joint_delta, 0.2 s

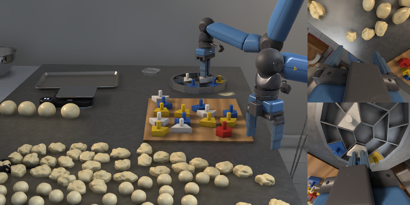R joints 67 12 91 1 -104 -1, 250 -611 75, 1 1 -100, -91 -41 -1, 14. L joints -4 27 79 0 -105 4, 591 178 122, 0 0 -100, 0 -100 0, 94. Torso joints 721. Base. Camera 1429 1078 644, -45 -83 -33, -88 47 0

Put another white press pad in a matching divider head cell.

R500500495500506505493 B500500500
